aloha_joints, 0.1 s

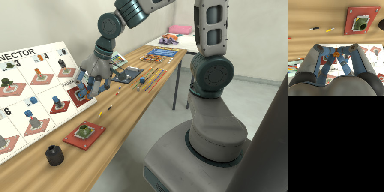R joints 45 -92 5 119 1 31 -26, 475 187 114, 30 29 -91, 26 89 37, 16, tips 0 -17 157, 19 0 157, 0 18 157, -17 0 157. Torso joints 493. Base. Camera -52 361 405, 66 -56 -51, -64 -77 1
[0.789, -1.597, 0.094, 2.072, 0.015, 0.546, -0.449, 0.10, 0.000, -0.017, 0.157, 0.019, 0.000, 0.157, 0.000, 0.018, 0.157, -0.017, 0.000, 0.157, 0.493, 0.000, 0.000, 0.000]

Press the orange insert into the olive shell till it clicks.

[0.656, -1.584, 0.140, 1.979, -0.011, 0.760, -0.244, 0.01, 0.000, -0.007, 0.152, 0.005, 0.000, 0.150, 0.000, 0.002, 0.149, -0.003, 0.000, 0.150, 0.493, 0.000, 0.000, 0.000]
